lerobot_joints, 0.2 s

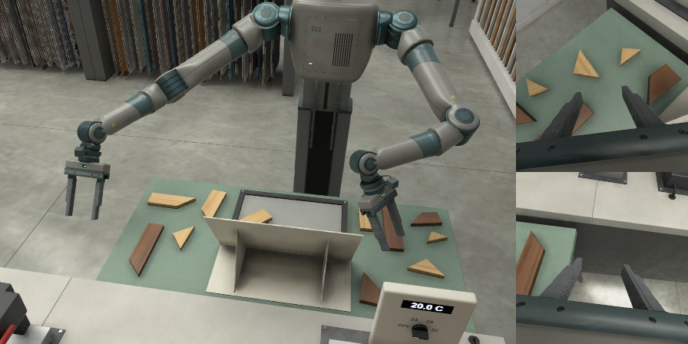R joints 50 48 -22 39 -117 55 -29, 778 -717 957, 62 -2 -79, -3 -100 0, 76. L joints 66 28 -84 90 -140 99 116, 698 246 931, 31 44 -84, 82 -57 0, 77. Torso joints 837. Base. Camera 1749 7 1953, -78 -13 -61, -17 99 0
{"right_j1.pos": 50.4, "right_j2.pos": 47.6, "right_j3.pos": -21.8, "right_j4.pos": 38.8, "right_j5.pos": -116.6, "right_j6.pos": 55.4, "right_j7.pos": -28.5, "right_grip.pos": 60, "left_j1.pos": 66.0, "left_j2.pos": 28.4, "left_j3.pos": -84.1, "left_j4.pos": 90.4, "left_j5.pos": -140.2, "left_j6.pos": 99.3, "left_j7.pos": 116.4, "left_grip.pos": 60, "t1.pos": 836.9, "forward.pos": 0.0, "left.pos": 0.0, "turn_left.pos": 0.0}

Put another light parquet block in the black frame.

{"right_j1.pos": 50.4, "right_j2.pos": 47.7, "right_j3.pos": -21.8, "right_j4.pos": 38.9, "right_j5.pos": -116.6, "right_j6.pos": 55.5, "right_j7.pos": -28.5, "right_grip.pos": 60, "left_j1.pos": 65.8, "left_j2.pos": 29.9, "left_j3.pos": -81.6, "left_j4.pos": 83.3, "left_j5.pos": -138.2, "left_j6.pos": 100.7, "left_j7.pos": 120.5, "left_grip.pos": 60, "t1.pos": 836.0, "forward.pos": -0.1, "left.pos": -0.2, "turn_left.pos": 0.0}
